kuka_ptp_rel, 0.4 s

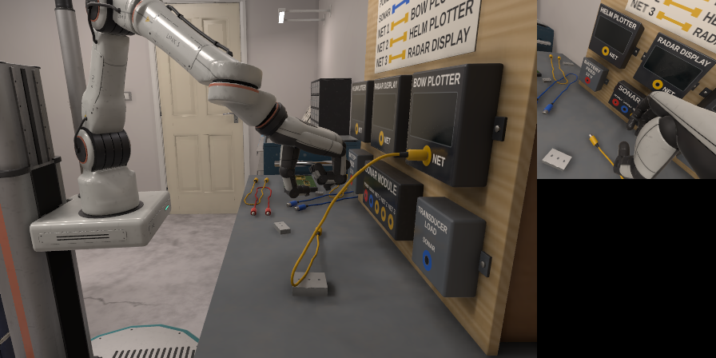R joints 43 19 103 -105 -59 108, 588 -261 972, 16 19 -97, 97 18 19, 15, tips 24 41 155, 24 92 157, 9 62 105, -14 57 94, -30 55 84. Torso joints 456. Base. Camera 448 -959 1175, 5 97 -23, 100 -5 -1

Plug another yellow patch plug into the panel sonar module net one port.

PTP_REL {A1 -1.36, A2 0.42, A3 5.19, A4 0.91, A5 6.17, A6 10.93}
GRIP(15.2)
